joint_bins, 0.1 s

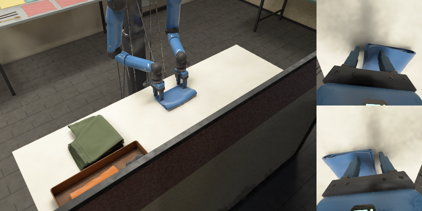R joints -23 -17 110 -2 -87 -66, 332 -116 19, 10 0 -99, -99 1 -10, 56. L joints -29 -15 108 -3 -89 -62, 332 91 19, 10 0 -100, 100 0 10, 56. Torso joints 756. Base. Camera 1419 -946 1246, -57 44 -69, 61 79 0

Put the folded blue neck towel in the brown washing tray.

128 128 128 128 129 128 136 128 128 127 127 129 128 136 128 128 128 128
